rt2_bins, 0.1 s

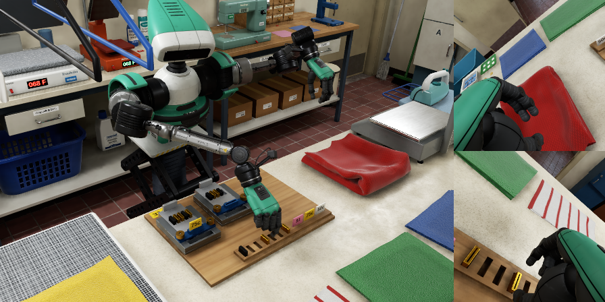R 706 -177 70, 0 1 -100, 100 -8 -1, 23, tips 15 21 124, 15 73 125, 6 43 74, -10 40 66, -21 39 60. L 482 304 264, 1 0 -100, -100 0 -1, 24, tips 15 -28 124, 24 -66 125, 7 -66 125, -10 -40 66, -22 -39 60. Base. Camera 1347 -924 870, -64 59 -49, 67 74 2

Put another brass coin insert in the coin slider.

0 128 128 122 128 128 128 197 128 129 128 128 128 128 128 128 128 128 128 128 128 128 128 128 128 128 128 128 128 192 128 128 128 128 128 128 128 128 128 128 128 128 128 128 128 128 128 128
